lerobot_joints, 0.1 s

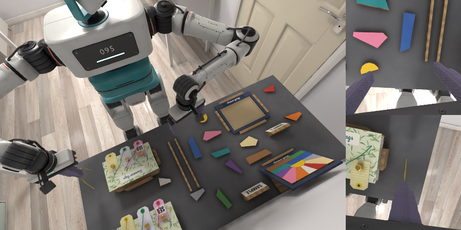R joints 94 60 -93 112 -88 90 -135, 423 -276 941, 0 1 -100, 11 -99 -1, 0. L joints 78 50 -80 122 83 -94 86, 378 190 908, 0 0 -100, 26 -96 0, 128. Torso joints 364. Base. Camera 680 73 1598, -47 10 -88, 36 93 -9
{"right_j1.pos": 94.0, "right_j2.pos": 60.2, "right_j3.pos": -92.8, "right_j4.pos": 111.8, "right_j5.pos": -87.5, "right_j6.pos": 89.7, "right_j7.pos": -134.9, "right_grip.pos": 0, "left_j1.pos": 77.7, "left_j2.pos": 50.1, "left_j3.pos": -80.1, "left_j4.pos": 121.7, "left_j5.pos": 83.4, "left_j6.pos": -94.4, "left_j7.pos": 86.0, "left_grip.pos": 100, "t1.pos": 363.5, "forward.pos": 0.0, "left.pos": 0.0, "turn_left.pos": 0.0}

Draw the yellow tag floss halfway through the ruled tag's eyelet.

{"right_j1.pos": 96.1, "right_j2.pos": 58.8, "right_j3.pos": -91.3, "right_j4.pos": 112.1, "right_j5.pos": -85.5, "right_j6.pos": 92.7, "right_j7.pos": -134.0, "right_grip.pos": 0, "left_j1.pos": 77.7, "left_j2.pos": 50.1, "left_j3.pos": -80.1, "left_j4.pos": 121.7, "left_j5.pos": 83.4, "left_j6.pos": -94.4, "left_j7.pos": 85.9, "left_grip.pos": 100, "t1.pos": 363.5, "forward.pos": 0.0, "left.pos": 0.0, "turn_left.pos": 0.0}
